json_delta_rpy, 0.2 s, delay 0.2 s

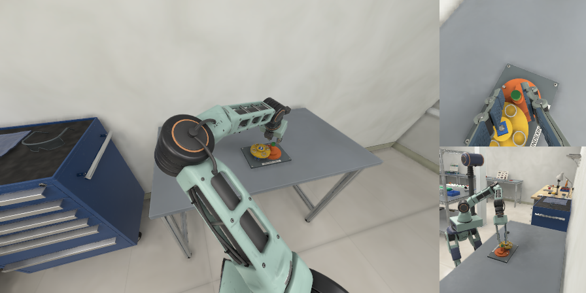R 632 36 110, 54 -23 -81, -38 -93 1, 34. Base. Head 15 42. Camera 1 156 574, 72 19 -66, 25 -97 0

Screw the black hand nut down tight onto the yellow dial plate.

{"arm": {"position": {"x": -27.9, "y": 28.3, "z": 1.9}, "rotation": {"roll": 0.0, "pitch": 4.6, "yaw": 5.1}, "grip": 0.33}}
